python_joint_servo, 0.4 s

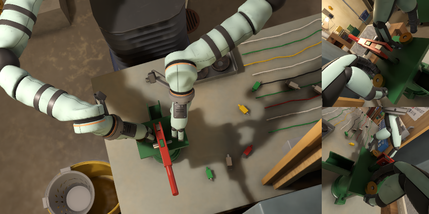R joints 82 53 -65 84 119 -68 -3, 571 -104 221, 0 -1 -100, 40 92 -1, 31, tips 11 18 104, 20 61 106, 6 62 106. L joints 94 39 -78 92 83 -78 86, 572 8 218, -1 0 -100, -96 28 1, 32, tips 13 -16 104, 20 -61 105, 5 -62 105. Torso joints 246. Base. Camera 879 -22 1303, -33 0 -94, 26 96 -9
right.servo_j([1.437, 0.922, -1.128, 1.474, 2.081, -1.195, -0.051])
right.gripper.move(0.031)
right.move_thumb(0.011, 0.018, 0.104)
right.move_index(0.020, 0.061, 0.106)
right.move_middle(0.006, 0.062, 0.106)
left.servo_j([1.649, 0.688, -1.354, 1.599, 1.455, -1.357, 1.494])
left.gripper.move(0.032)
left.move_thumb(0.013, -0.016, 0.104)
left.move_index(0.020, -0.061, 0.105)
left.move_middle(0.005, -0.062, 0.105)
torso.move(0.246)
base.move(0.000, 0.000, 0.000)

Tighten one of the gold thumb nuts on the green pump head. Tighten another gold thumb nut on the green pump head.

right.servo_j([1.470, 0.707, -1.032, 1.044, 2.561, -1.760, -0.698])
right.gripper.move(0.000)
right.move_thumb(0.015, 0.047, 0.094)
right.move_index(0.018, 0.046, 0.102)
right.move_middle(0.005, 0.047, 0.100)
left.servo_j([1.832, 0.516, -1.537, 1.463, 1.691, -1.776, 2.333])
left.gripper.move(0.023)
left.move_thumb(0.013, -0.021, 0.104)
left.move_index(0.020, -0.057, 0.105)
left.move_middle(0.005, -0.057, 0.105)
torso.move(0.245)
